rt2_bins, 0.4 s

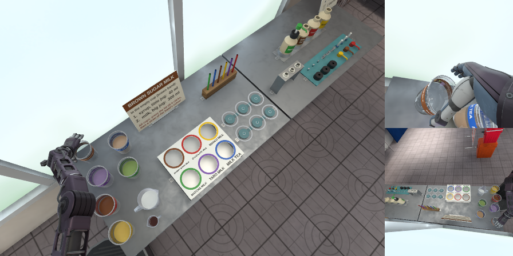R 675 -75 169, 0 0 -100, 100 -1 0, 81, tips 13 -19 99, 18 97 99, 3 98 101, -11 98 98, -24 95 80. Base. Camera 283 -544 1186, 37 -8 -93, -18 -98 2

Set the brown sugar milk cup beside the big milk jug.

0 129 126 109 128 128 128 0 128 128 128 128 128 128 128 128 128 128 128 128 128 128 128 128 128 128
